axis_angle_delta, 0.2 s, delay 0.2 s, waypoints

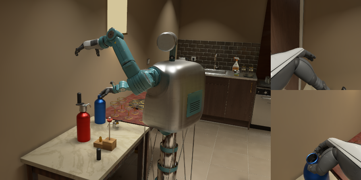R 665 69 1093, 40 68 -61, 86 -51 0, 32, tips 15 21 124, 22 68 126, 5 68 125. L 254 492 1514, 70 -31 -64, -48 -87 -11, 96, tips 15 12 123, 21 -106 124, 4 -106 125. Base. Camera -866 1311 1668, 65 -71 -25, -73 -68 3

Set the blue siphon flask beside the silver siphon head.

right position: 0.0 0.1 1.1; rotation: -0.65 -0.59 0.47 0.4; gripper: 1.8; thumb: 0.4 3.7 -1.3; index: -0.2 -2.8 -1.1; middle: 0.0 -1.3 -0.5
left position: -0.1 0.1 0.0; rotation: -0.28 -0.95 0.15 0.2
base: 0.0 -0.1 0.0
